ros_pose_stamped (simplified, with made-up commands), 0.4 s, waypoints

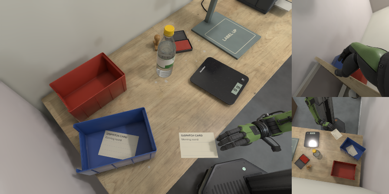R 291 -248 15, 88 12 -45, 45 5 89, 32, tips 15 23 125, 21 70 125, 4 70 126, -13 71 122. Camera 590 -147 671, -8 -48 -87, -98 19 -1
pose: {position: {x: 0.2911, y: -0.2483, z: 0.0145}, orientation: {x: 0.565, y: 0.638, z: 0.397, w: 0.341}}
gripper: {position: 0.0316}
thumb: {thumb_x: 0.0154, thumb_y: 0.0231, thumb_z: 0.1246}
index: {index_x: 0.0211, index_y: 0.0695, index_z: 0.1252}
middle: {middle_x: 0.0039, middle_y: 0.0700, middle_z: 0.1255}
ring: {ring_x: -0.0128, ring_y: 0.0705, ring_z: 0.1218}

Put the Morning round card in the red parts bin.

pose: {position: {x: 0.3268, y: -0.2513, z: 0.0074}, orientation: {x: 0.562, y: 0.614, z: 0.410, w: 0.373}}
gripper: {position: 0.0315}
thumb: {thumb_x: 0.0153, thumb_y: 0.0227, thumb_z: 0.1247}
index: {index_x: 0.0211, index_y: 0.0696, index_z: 0.1252}
middle: {middle_x: 0.0040, middle_y: 0.0696, middle_z: 0.1255}
